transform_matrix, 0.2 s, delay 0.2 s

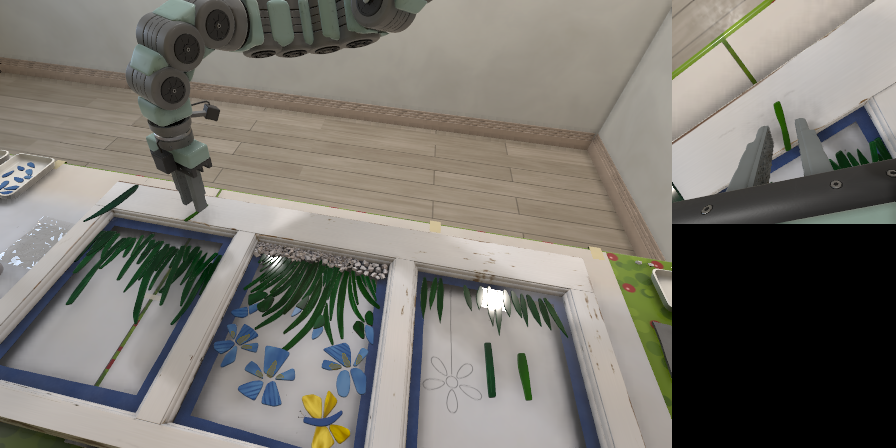R 390 -386 69, 0 0 -100, 36 93 0, 27. Base. Camera 920 3 598, -70 -12 -70, -20 98 3
matrix: -0.934 0.357 0.002 0.390 0.357 0.934 0.000 -0.386 -0.002 0.001 -1.000 0.069; gripper: 0.027
base: 0.000 0.000 0.000

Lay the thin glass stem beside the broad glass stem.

matrix: -0.934 0.357 0.002 0.390 0.357 0.934 -0.001 -0.385 -0.002 0.000 -1.000 0.049
